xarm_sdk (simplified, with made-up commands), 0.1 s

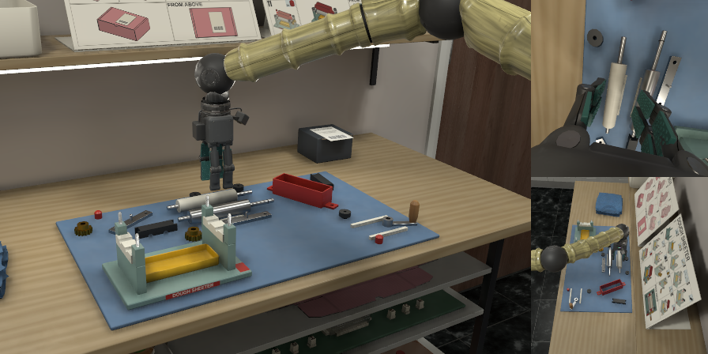R 609 -923 81, 0 1 -100, -21 98 1, 55. Base. Camera 748 290 562, -19 -91 -37, -98 19 3
arm.set_servo_cartesian([608.9, -923.1, 80.8, 179.2, -0.1, -167.9])
arm.set_gripper_position(415)
base.move(0.0, 0.0, 0.0)

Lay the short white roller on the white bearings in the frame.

arm.set_servo_cartesian([608.7, -937.1, 67.3, 179.4, 0.3, -163.1])
arm.set_gripper_position(424)
base.move(-0.1, 0.0, 0.0)
